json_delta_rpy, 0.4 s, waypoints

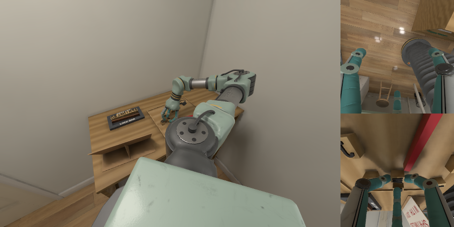R 204 -572 887, 25 25 -93, -28 94 18, 30, tips 0 -24 146, 21 13 146, -18 10 146. L 423 160 1088, 0 0 -100, 0 -100 0, 142, tips 0 82 147, 71 -41 147, -71 -41 147. Base. Head -74 43. Camera 46 -82 1413, 20 -70 -68, -96 -27 0

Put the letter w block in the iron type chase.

{"right": {"position": {"x": 0.3, "y": -0.3, "z": 29.4}, "rotation": {"roll": 0.0, "pitch": 0.1, "yaw": 0.1}, "grip": 0.11, "thumb": {"thumb_x": 0.0, "thumb_y": 2.1, "thumb_z": -0.7}, "index": {"index_x": -2.7, "index_y": -3.9, "index_z": -0.9}, "middle": {"middle_x": 0.9, "middle_y": -0.4, "middle_z": -0.2}}, "left": {"position": {"x": 0.1, "y": 0.0, "z": -0.1}, "rotation": {"roll": -0.1, "pitch": -0.1, "yaw": 0.0}}, "base": {"forward": 0.1, "left": 0.1, "turn_left": 0.0}}
